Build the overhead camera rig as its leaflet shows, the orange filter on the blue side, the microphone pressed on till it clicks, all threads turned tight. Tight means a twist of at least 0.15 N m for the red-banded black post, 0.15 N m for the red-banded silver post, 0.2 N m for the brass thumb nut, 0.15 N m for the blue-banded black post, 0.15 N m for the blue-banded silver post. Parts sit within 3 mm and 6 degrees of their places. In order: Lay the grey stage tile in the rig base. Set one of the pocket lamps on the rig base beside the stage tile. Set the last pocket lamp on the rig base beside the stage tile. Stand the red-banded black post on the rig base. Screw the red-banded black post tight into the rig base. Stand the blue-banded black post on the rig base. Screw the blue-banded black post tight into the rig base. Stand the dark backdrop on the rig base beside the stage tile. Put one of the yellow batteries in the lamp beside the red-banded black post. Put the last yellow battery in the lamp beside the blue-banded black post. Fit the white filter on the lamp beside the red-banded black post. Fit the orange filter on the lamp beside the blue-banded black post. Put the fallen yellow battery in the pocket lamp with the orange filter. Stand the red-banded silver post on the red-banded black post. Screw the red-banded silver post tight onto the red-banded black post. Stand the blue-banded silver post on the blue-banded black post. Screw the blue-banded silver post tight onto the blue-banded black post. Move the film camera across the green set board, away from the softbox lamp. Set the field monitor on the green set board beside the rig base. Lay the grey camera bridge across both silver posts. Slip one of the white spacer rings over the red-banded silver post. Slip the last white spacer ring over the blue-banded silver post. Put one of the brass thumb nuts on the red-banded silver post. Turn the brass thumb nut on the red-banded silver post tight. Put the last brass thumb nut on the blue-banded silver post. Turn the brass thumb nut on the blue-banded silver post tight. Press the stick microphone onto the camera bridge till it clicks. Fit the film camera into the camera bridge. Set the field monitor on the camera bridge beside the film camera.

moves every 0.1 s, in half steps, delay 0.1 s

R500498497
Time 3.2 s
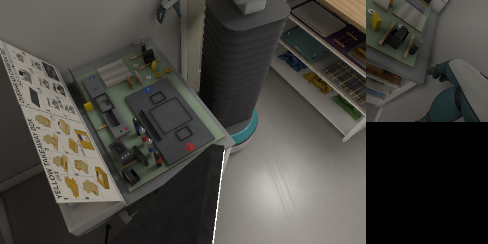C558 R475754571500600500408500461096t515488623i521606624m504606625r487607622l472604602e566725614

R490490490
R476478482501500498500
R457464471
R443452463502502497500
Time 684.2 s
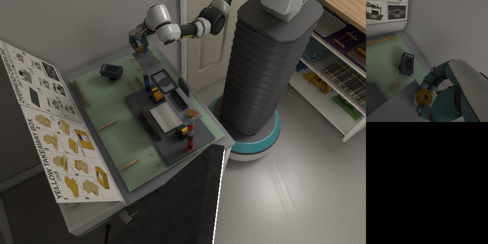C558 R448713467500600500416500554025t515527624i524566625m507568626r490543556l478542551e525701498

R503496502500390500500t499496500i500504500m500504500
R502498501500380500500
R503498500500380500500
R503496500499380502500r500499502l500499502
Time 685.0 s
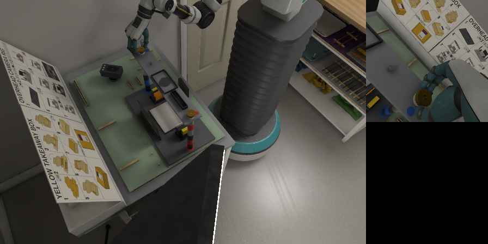C558 R448713468500600501440500420033t514523625i524570625m506572625r490540560l478540554e514711524

R504496501498380499500t500505500i500497500m500496500r500500504l501499504
R503494500498404499500t500506499i500496500m500495500l501499503
R503496500498436499500i500496500m500495500
R504496501498478499500t500504499i499500500m500500499
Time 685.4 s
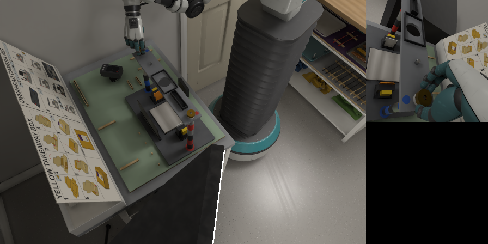C558 R449713468500600500508500400029t515525625i524569625m506569625r490540565l479539558e503699527

R504496501500516500500t500509498i499499499m500499499r500501498l500501498
R503496500500560500500t500513497i499497499m500496498r500500497l501500497
R503498500500596500500t500511497r500500497l501500497
R504498498500616500500t500509498m500496499r500500497l501500498
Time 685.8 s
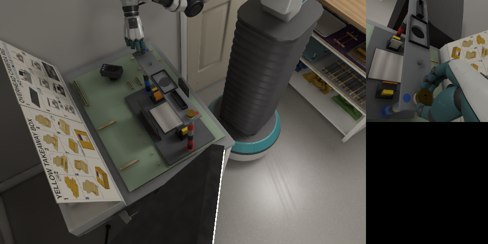C558 R448713468500600500508500400025t516528624i523567625m506568625r490540564l479539558e504701528

R504496498500622500500t500509498m500495499r500500497l500500498
R502496497500620500500t500511497i500496499r500500497l500500498
R501498498502618501500m499494498r500500497l500500498
R503498500503618500500r500501497l500501498
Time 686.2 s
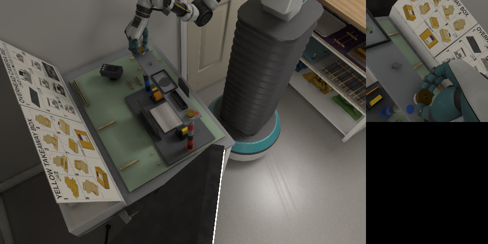C558 R449713468500600499434500425024t515528624i524566625m507568625r490540560l479539555e515712523

R503496500503620500500t501512497l500501498
R502496501503620500500l500501498
R502496501503620500500i499496499r499501499
R503496502503612500500t501511497i499497499r499501499l500501499
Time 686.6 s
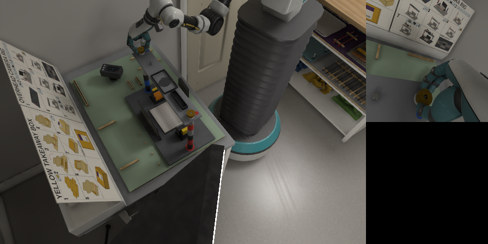C558 R449713467501600499400501497024t515528624i524566625m506568625r491541557l479540552e525710507

R504496501502594501500t501509498m500495499
R504496501502540501500t500504499i500499500m500498499
R504496501500476500500t500499500i501500500m500501500r501499501l500499500
R503496502500422500500t500497500i500502500m500502500
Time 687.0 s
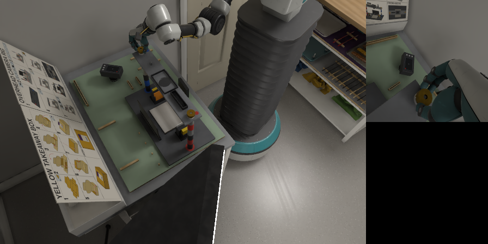C558 R448713467500600500416500554024t515528624i524566625m506568625r490542557l478541551e525701498

R503496502500394500500i500503500m500503500
R503496502500382500500m500501500
R503496500499378502500i500501500
R501496498499378502500t499499500r500500501l501500501
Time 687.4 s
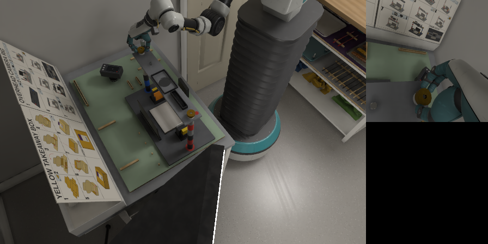C558 R449713468501600500400501494030t516525624i524569625m506570625r491541557l478540551e525710508

R502496497499380502500r500499502l500500502
R504494498498380499500t500499500l500500503
R506494499498380499500t500499500r499500502l500500502
R504494501498378499500m500501500r499500503l501499503
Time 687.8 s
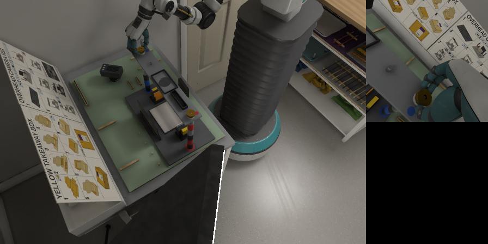C558 R448713468500600501437501423031t515524624i524569625m506570625r491540559l478540553e515711523

R504494501498378499500t500501500i500501500m500500501r500500504l501499504
R504494498496398499500t500504500i500497500m500496500r500500505l501499505
R504494498496428499500
R504494501498460499500t500501500i500497501m500496500
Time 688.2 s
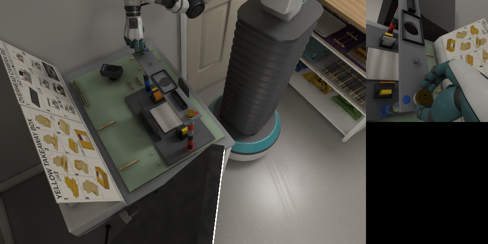C558 R448713468500600501511501401029t515525624i524569625m506569625r490540564l479539558e503700527

R504494501t500501500i500502501m501500500
R504494501500496500500t500506499i499500500m500498499r500500499l500500499
Rt500511498i499497499m500496498r500500497l500500497
R503496500t500513497i499495499m500495498
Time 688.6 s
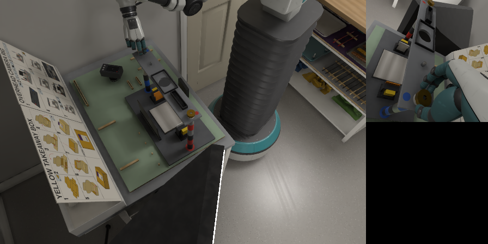C558 R449713468500600500529500404027t516525624i524568626m506567625r490540565l479539559e502696525

Rt501513497i500495499m500493498r500500497l501500497
Rm500492498r500500497
R504496498500504500500l501501498
R503496500500516500500t500513497r500500497l500500498
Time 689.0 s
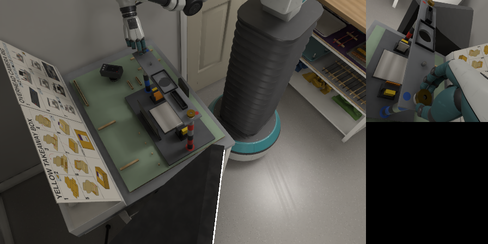C558 R448713468500600500529500404024t516527624i524565625m506566625r490540561l479539556e501696525

R503496500500538500500l500500498
R503498500500574500500r500501497l500500498
R504498501500604500500
R504498501500618500500t500511497i499498499m499494498l500501499
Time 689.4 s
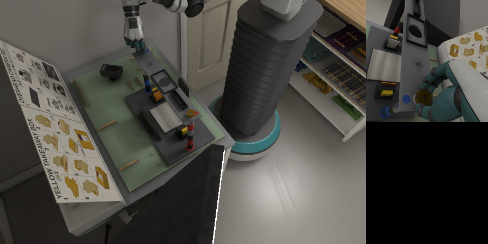C558 R448713468500600500503500400024t516527624i524565625m507566625r490540558l479539553e504701528

R503498500502620501500t501510497m499495498r499501499l500501499
R501496498502618501500t501509498m500494498
R503496500502618501500t501511497i500496499m500492497r500501499l500501499
R503498500500618500500t501512497r500502499
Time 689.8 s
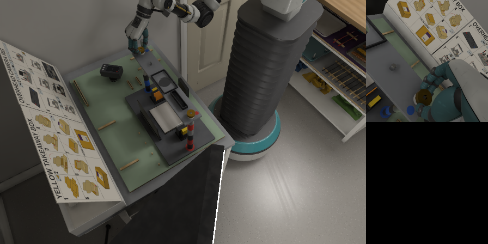C558 R448713468500600500429500429024t516527624i523566625m506566625r490541557l479540552e516712522

R503496500503622500500t501513497i499496499l500501499
R503496500503622500500
R504496501503618500500
R504496501503606500500
